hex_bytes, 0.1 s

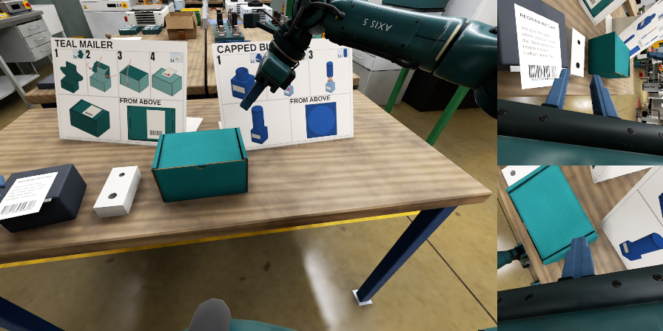R -5 219 473, -56 83 8, 14 0 99, 0. L -418 264 253, 54 51 68, 72 -69 -5, 32. Base. Camera 407, 0 65 76, 100 0 0

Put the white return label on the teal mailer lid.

800800800800800800FFF7F979A7A077B7F86D9B69800800800
